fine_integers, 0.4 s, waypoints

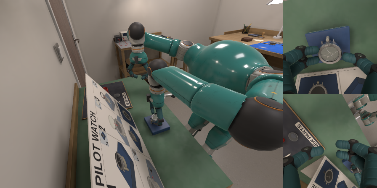R 425 -154 141, 0 1 -100, -83 56 1, 22, tips 0 -20 130, 12 19 131, -12 19 131. L 431 67 50, 0 0 -100, 22 98 0, 43, tips 0 32 129, 12 -28 131, -12 -28 131. Base. Camera 622 446 479, -26 -78 -57, -93 35 -5
42508,-15351,14136,-14628,27729,152,2208,0,-2025,12963,1152,1871,13062,-1151,1916,13085,43074,6698,4960,3475,31202,5,4258,0,3191,12923,1151,-2781,13076,-1152,-2772,13111,0,0,0

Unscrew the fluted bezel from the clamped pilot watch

42540,-15343,14116,-14629,27728,149,2213,0,-2033,12955,1151,1883,13055,-1152,1928,13077,43047,6751,5091,10660,29533,3,5444,0,3634,13270,1151,-3481,13476,-1151,-3572,13511,-5,-9,-1
